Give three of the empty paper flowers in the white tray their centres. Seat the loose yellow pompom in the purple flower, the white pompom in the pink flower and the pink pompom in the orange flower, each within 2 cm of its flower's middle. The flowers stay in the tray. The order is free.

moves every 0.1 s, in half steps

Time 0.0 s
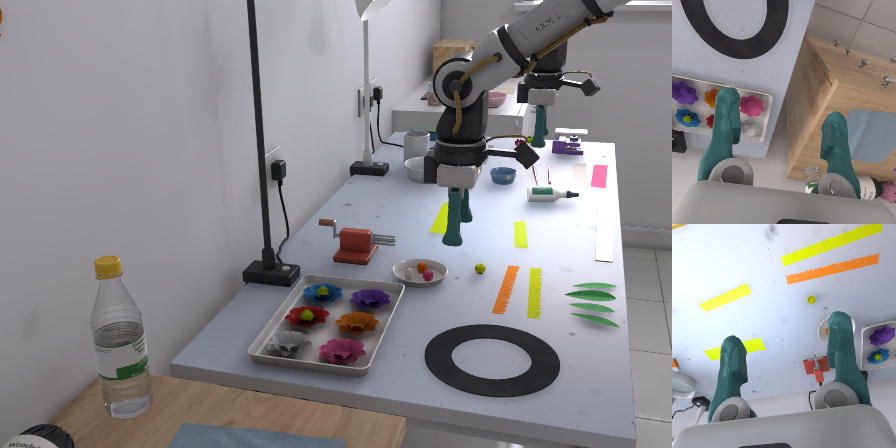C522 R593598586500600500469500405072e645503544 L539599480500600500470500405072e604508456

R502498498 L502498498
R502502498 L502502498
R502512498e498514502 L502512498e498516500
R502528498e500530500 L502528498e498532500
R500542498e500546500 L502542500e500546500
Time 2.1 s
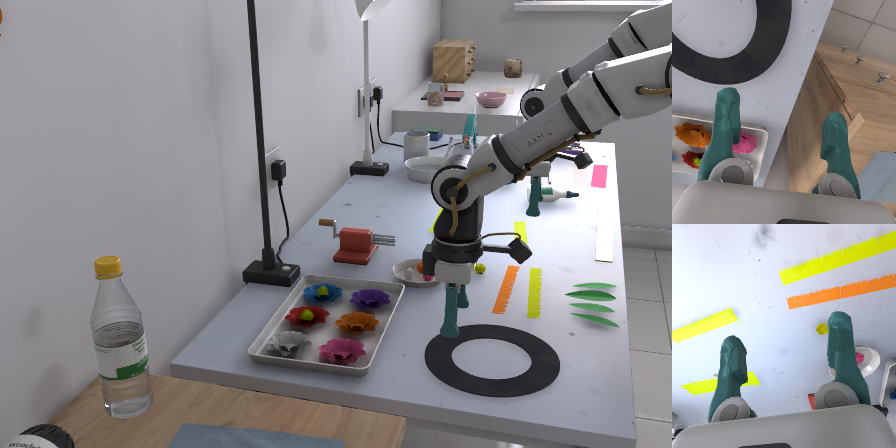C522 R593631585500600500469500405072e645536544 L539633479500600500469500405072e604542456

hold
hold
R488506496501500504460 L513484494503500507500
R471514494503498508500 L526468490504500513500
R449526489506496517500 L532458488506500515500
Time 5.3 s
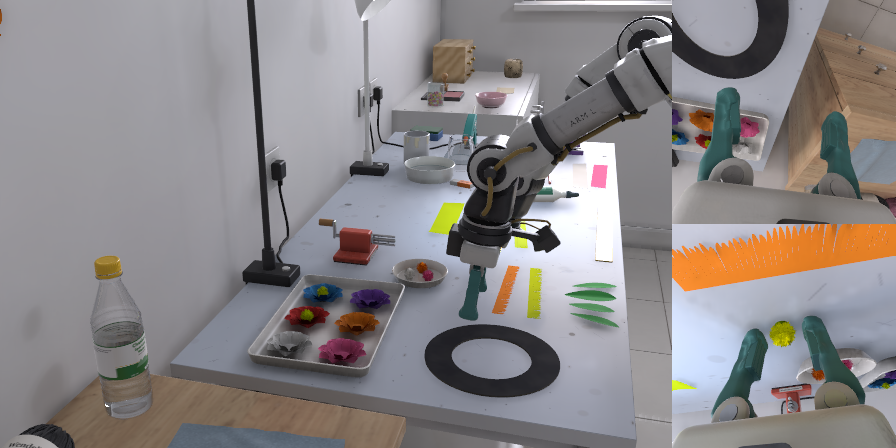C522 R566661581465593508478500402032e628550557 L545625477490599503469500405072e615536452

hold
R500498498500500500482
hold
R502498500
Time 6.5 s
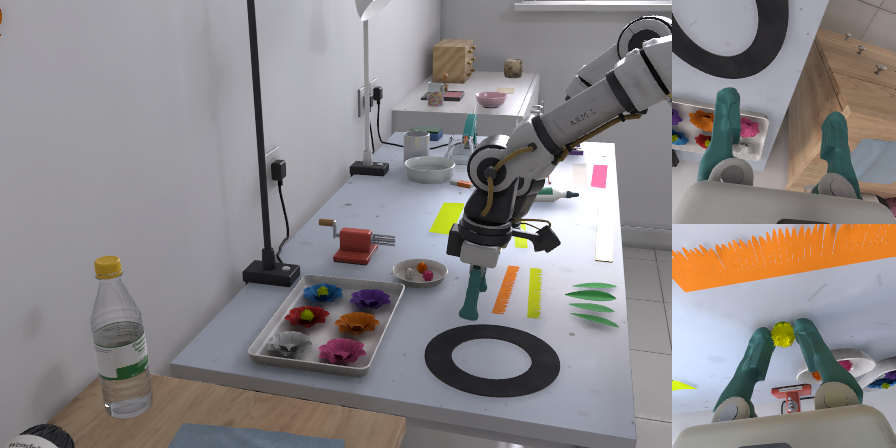C522 R566661581465593508478500402018e628550557 L545625477490599503469500405072e615536452

R497458495
R482434487
R463424476
R437432461
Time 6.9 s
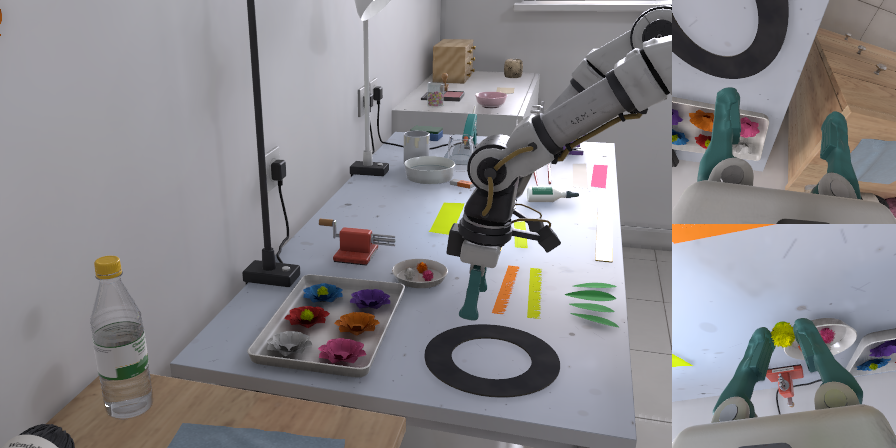C522 R562649578465593508478500403018e630546551 L545625477490599503469500405072e615536452

R418454450
R407476444
R401488441
R401496441
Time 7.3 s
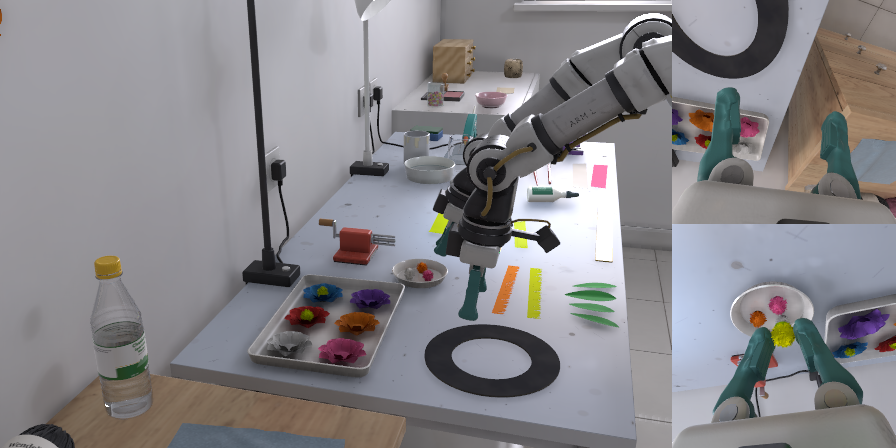C522 R543645568466594508478500403018e623548544 L545625477490599503469500405072e615536452

R402498439
R404500440
R403500442
R407504444
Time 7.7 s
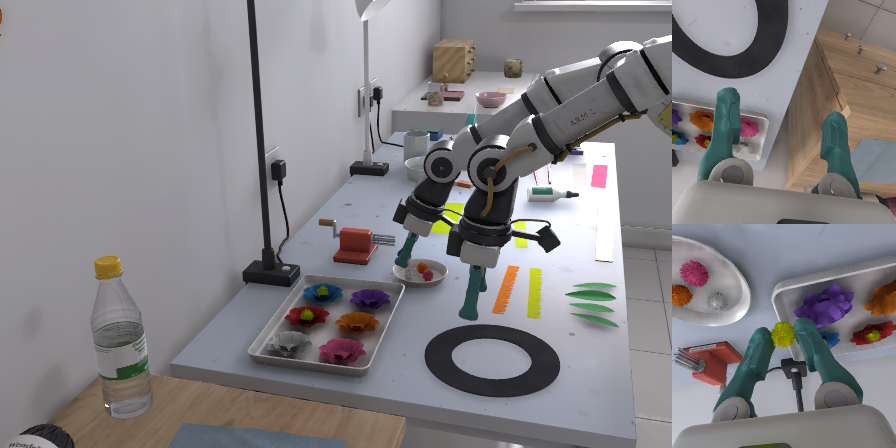C522 R525645557466594508478500403018e612558538 L545625477490599503469500405072e615535452

R414508449
R433510458
R454508471
R476504484
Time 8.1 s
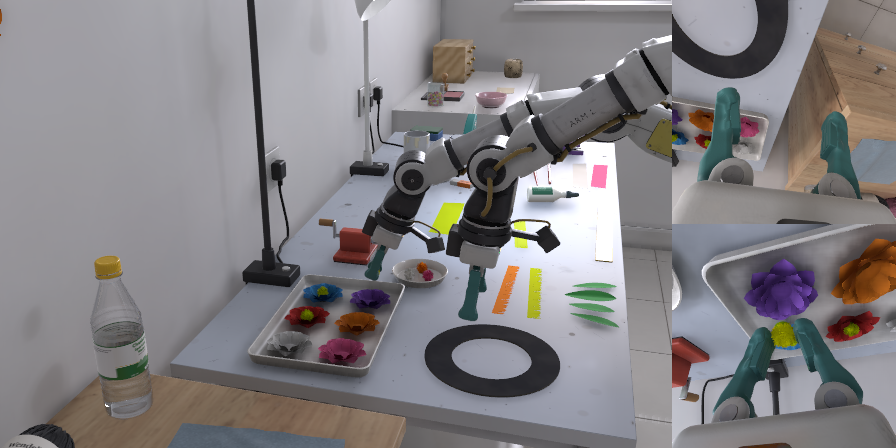C522 R512647549465593508478500403018e604570534 L545625477490599503469500405072e615535452

hold
hold
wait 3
R502498502
hold
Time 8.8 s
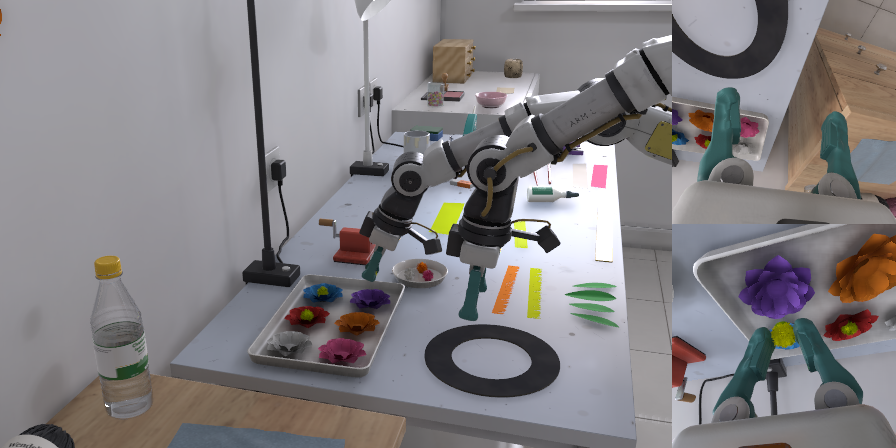C522 R512647549465593508478500402018e603572534 L545625477490599503469500405072e615535452

hold
hold
R500512502
R497528504
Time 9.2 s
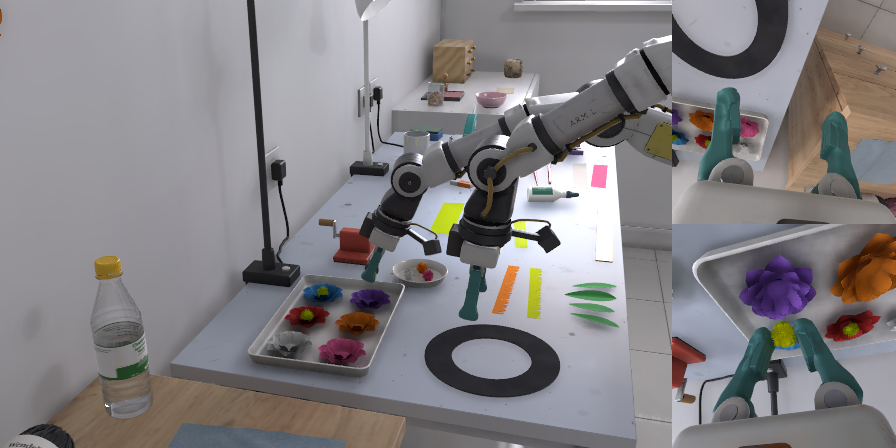C522 R511647549465593508478500402018e603572534 L545625477490599503469500405072e615535452

R495538503
R498538502
R500530500
R502520500500500500510
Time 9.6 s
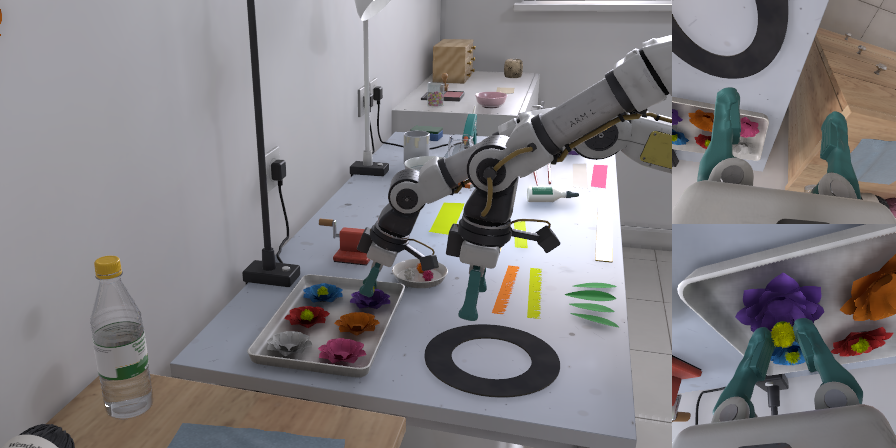C522 R511655550465593508478500403018e601577534 L545625477490599503469500405072e615535452

R502508498500500500507
hold
hold
R502498500
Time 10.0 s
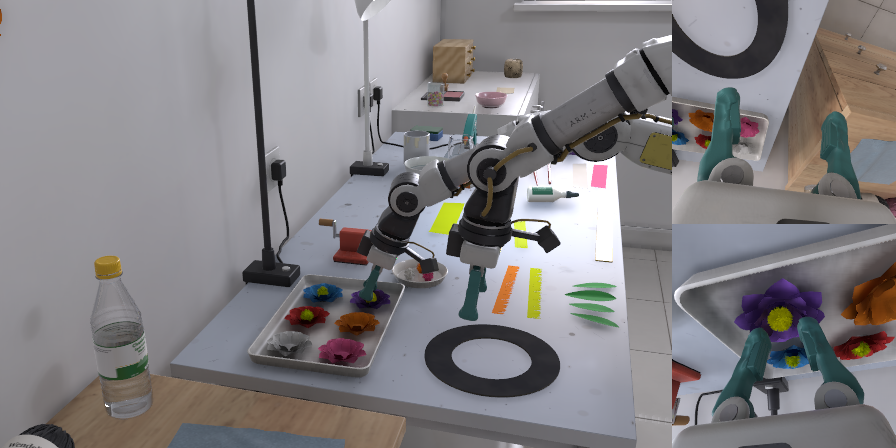C522 R511656550465593508478500403025e601578534 L545625477490599503469500405072e615535452

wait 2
R506480503
R511462506500502500507
R526448518500510500500
R542450530500520500500
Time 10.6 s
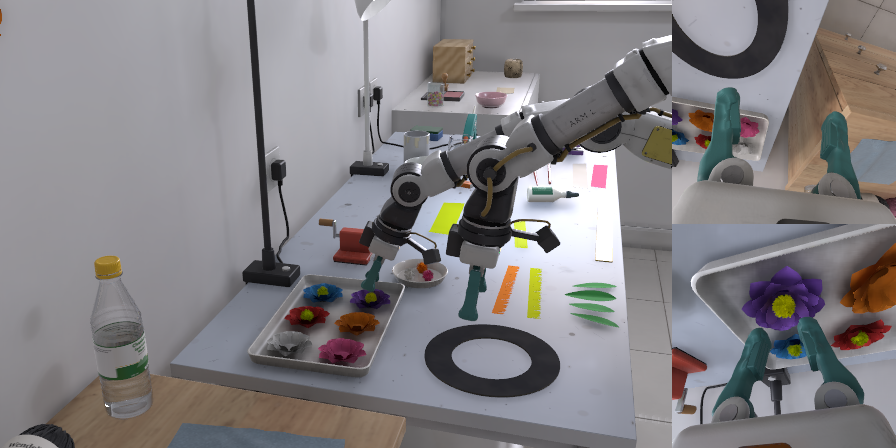C522 R512651551465593509476500403025e603573534 L545625477490599503469500405072e615535452

R555462540500530500500
R559478543500536500500
R559492543500538498500
R555498540500538498500
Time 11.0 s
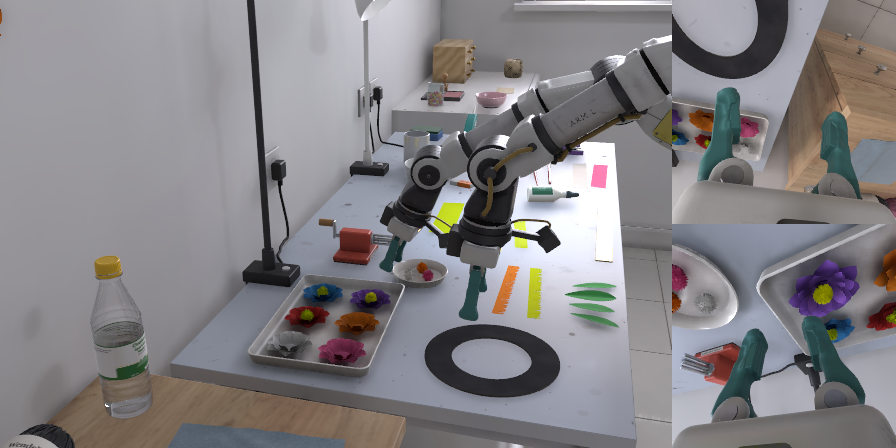C522 R523646559467593516455500410032e608563533 L545625477490599503469500405072e615535452

R555502538500538498500
R557502540500538500500
R557502540500536500500
R557504540500532500500
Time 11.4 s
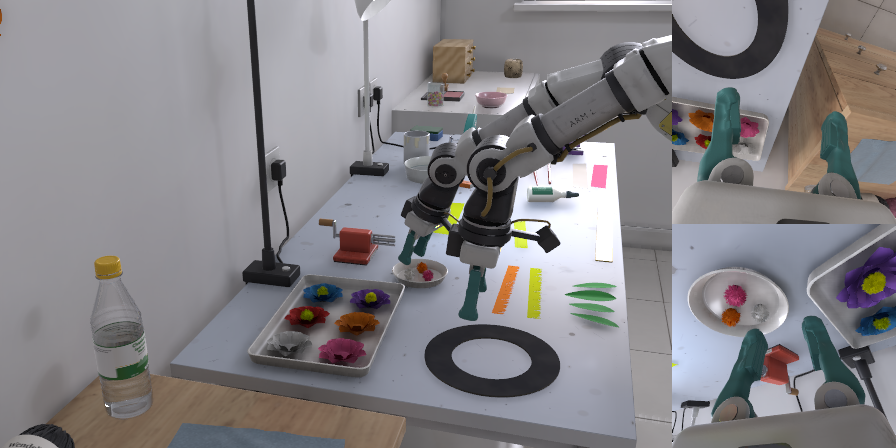C522 R532646565472593522437500422032e611558531 L545625477490599503469500405072e615535452

R549506535500524498500
R538506528500516498500
R524504516
R511500506500504500500
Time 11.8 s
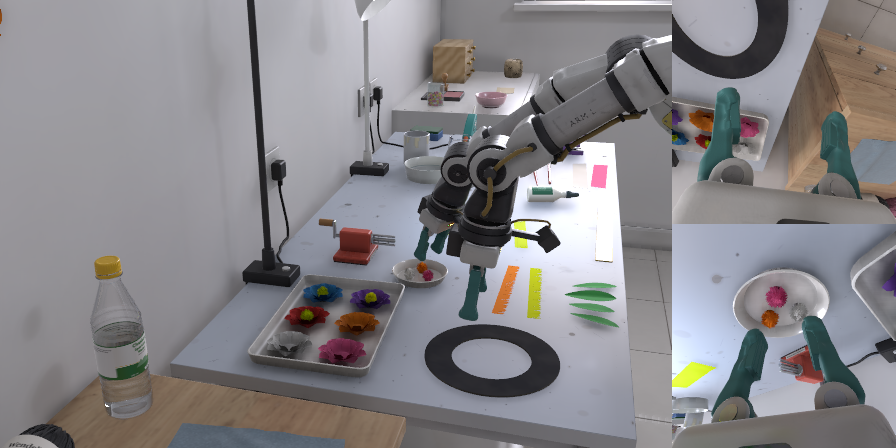C522 R541648572476593526426500433032e613556531 L545625477490599503469500405072e615536452

hold
hold
hold
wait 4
R498518502
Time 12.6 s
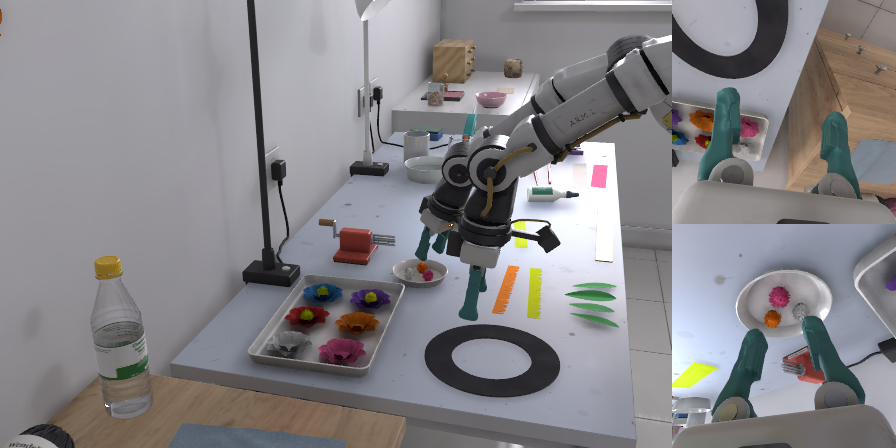C522 R541648572476593526426500433032e613556531 L545625477490599503469500405072e615535452

R497536506
R497552508
R499552506
R499542504
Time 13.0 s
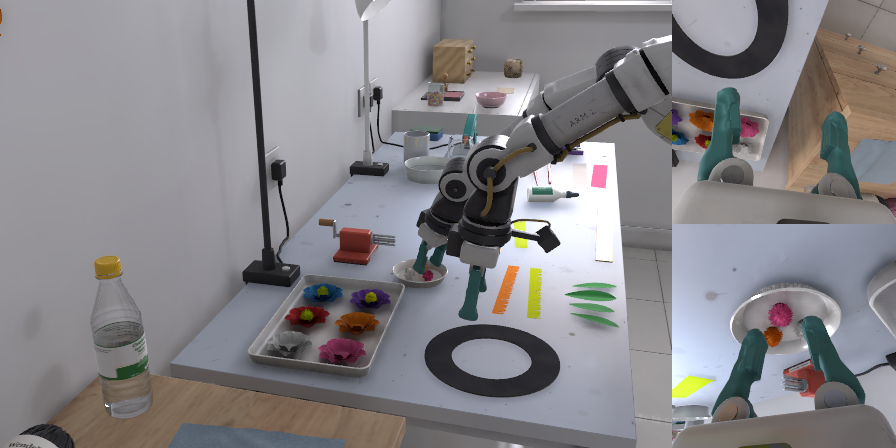C522 R540656573476594526426500433032e609561532 L545625477490599503469500405072e615535452

R500528500
R500512498
R502504498
hold
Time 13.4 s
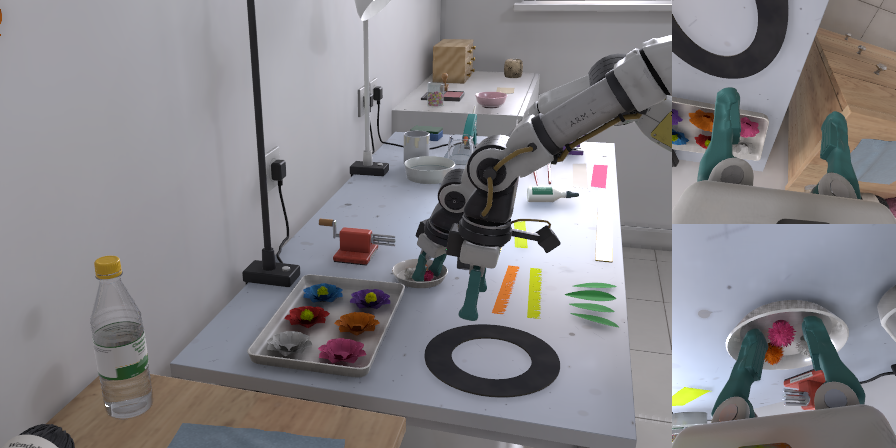C522 R540660573476593526426500433032e608563533 L545625477490599503469500405072e615535452

R502498500502500500484
hold
hold
hold
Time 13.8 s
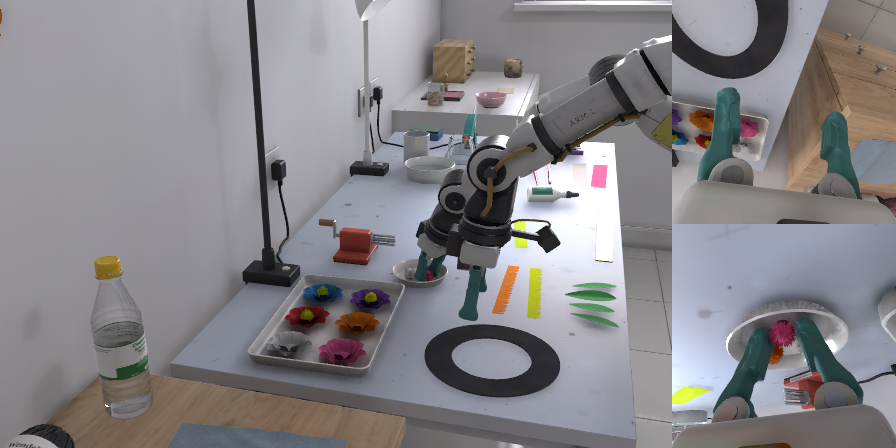C522 R540660573476593527426500433020e608563532 L545625477490599503469500405072e615535452

hold
hold
R502498500500500500495
hold
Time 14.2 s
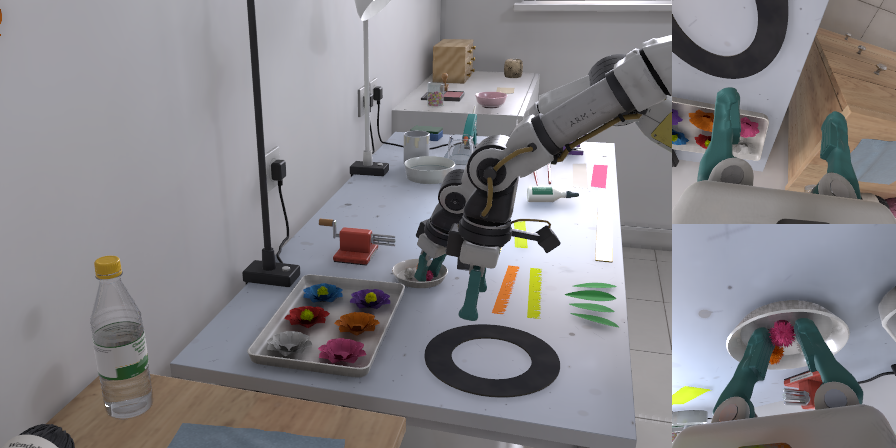C522 R540660573476593527426500433019e608563532 L545625477490599503469500405072e615535452

hold
R501478496
R497456492500498500500
R483432475500492500500
R468426455502484500500
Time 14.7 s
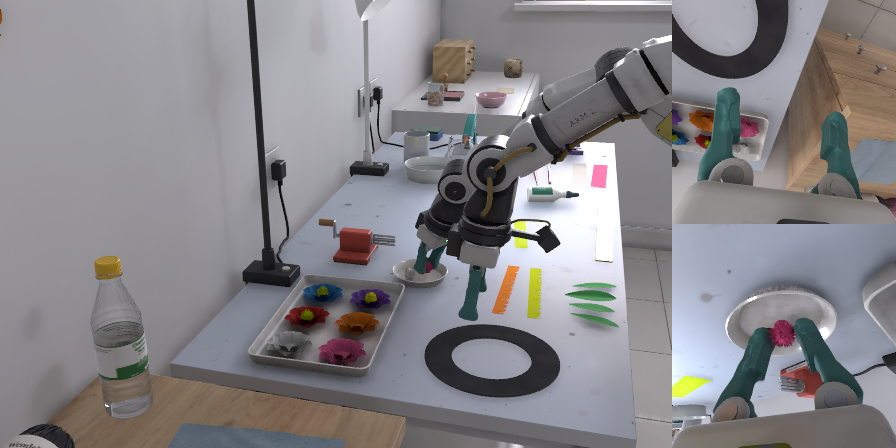C522 R539654572475593527427500432019e610560531 L545625477490599503469500405072e615535452

R449438430502474502500
R438460412502466502500
R431482403502462502500
R429492403501460504500
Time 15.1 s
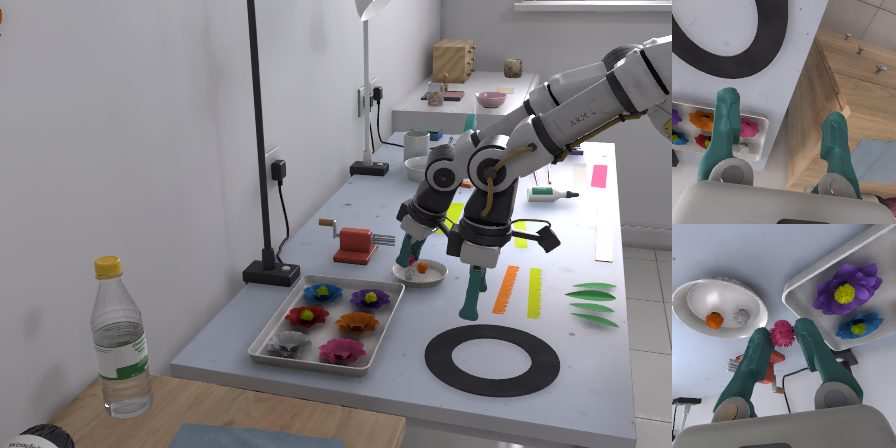C522 R529645559471593523440501420019e610560527 L545625477490599503469500405072e615536452

R429498401501460504500
R431500401499462504500
R433504404499466504500
R436506410499470504500
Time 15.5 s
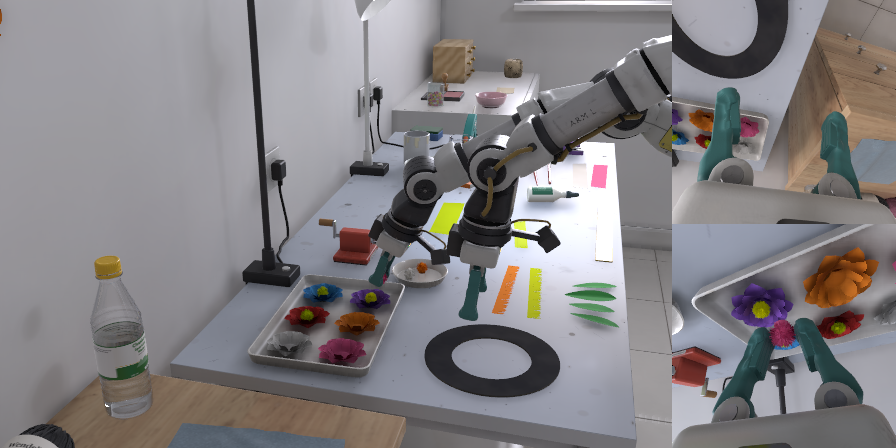C522 R513645538464592514464501407019e605568524 L545625477490599503469500405072e615535452

R451508430499478504500
R465508450499486504500
R483506475
R495502491500498502500
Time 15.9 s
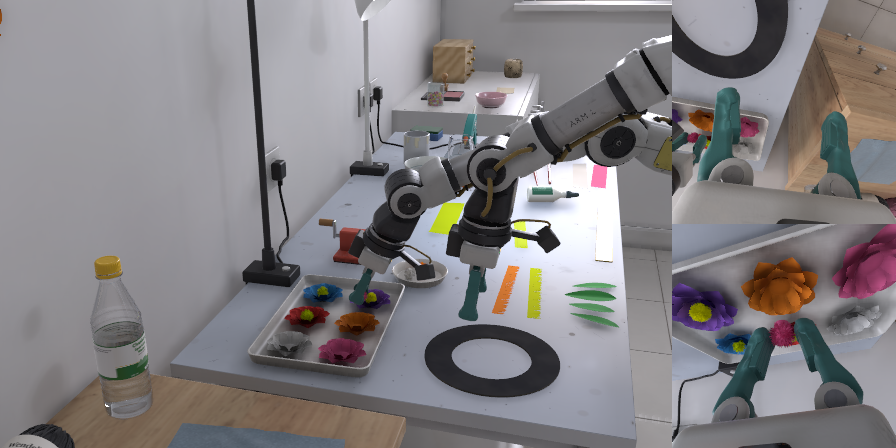C522 R506647527461592511474500403019e602577522 L545625477490599503469500405072e615535452

hold
hold
hold
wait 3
R499512504
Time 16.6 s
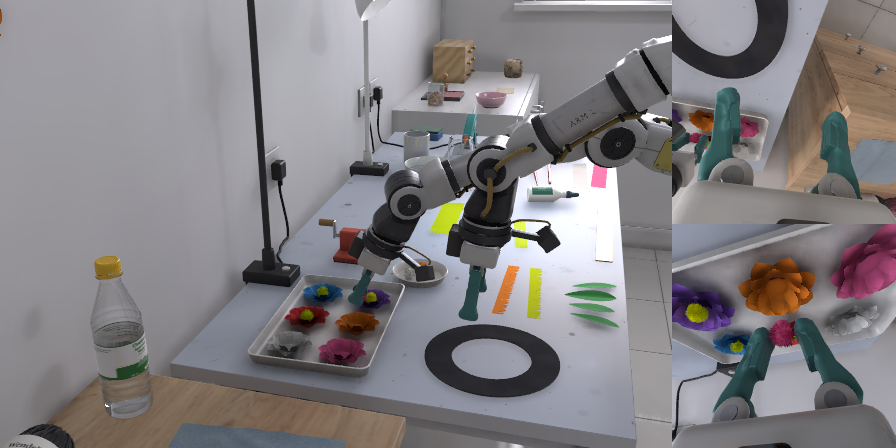C522 R505647527461591510475500403019e602577522 L545625477490599503469500405072e615535452

R495528503
R493538503
R495536503
R500528502
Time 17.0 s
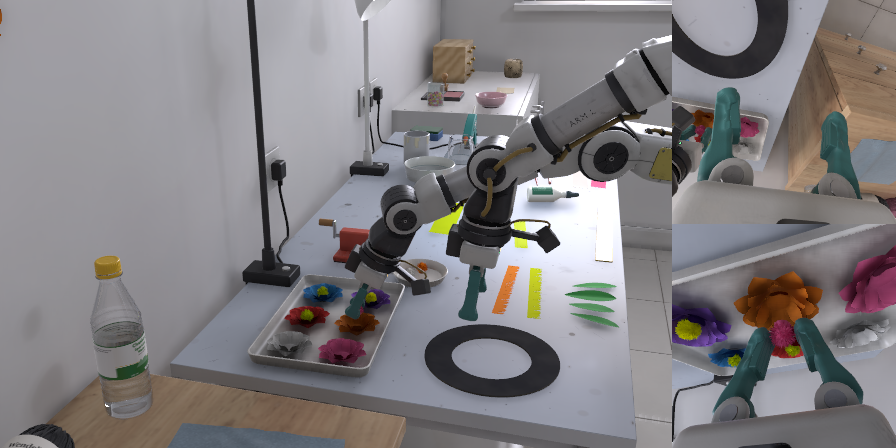C522 R504654528461591510474500403019e600582522 L545625477490599503469500405072e615535452

R502520502500500502510
R502510500500500500507
hold
hold
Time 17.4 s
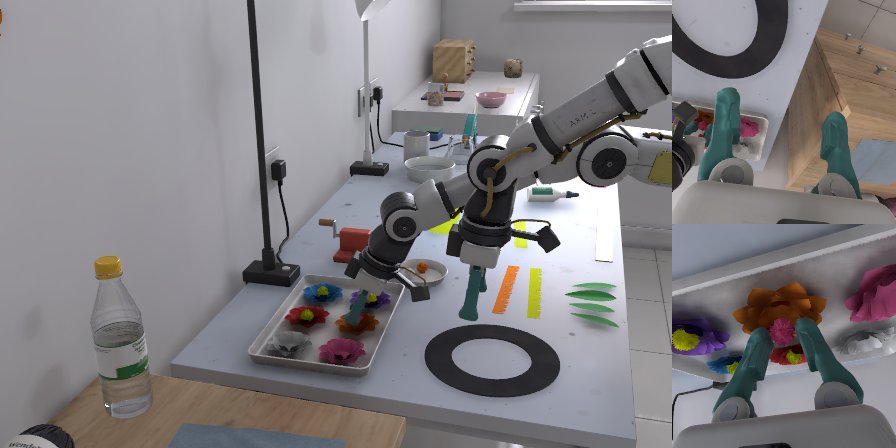C522 R504656528461591510474500403026e599584523 L545625477490599503469500405072e615535452

hold
hold
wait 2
R506478503
R508460511500498500506
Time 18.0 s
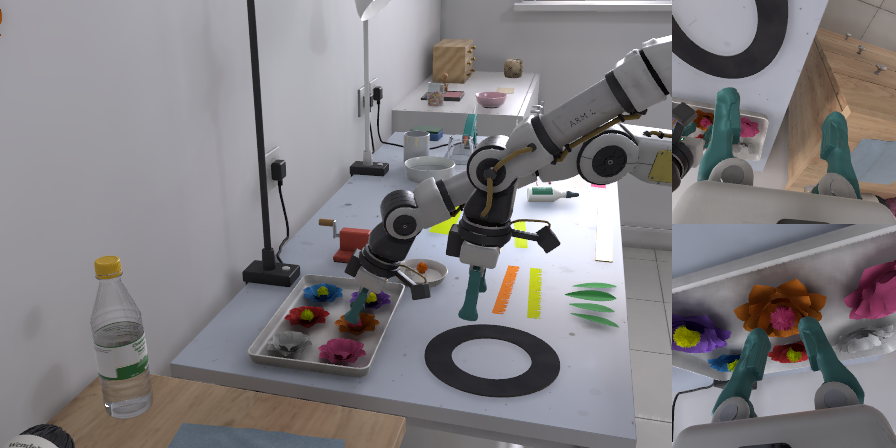C522 R504654528461591510475500403026e600584523 L545625477490599503469500405072e615535452

R523446536500492502500
R538450560502484502500
R553462584501476504500
R559478593501468506500
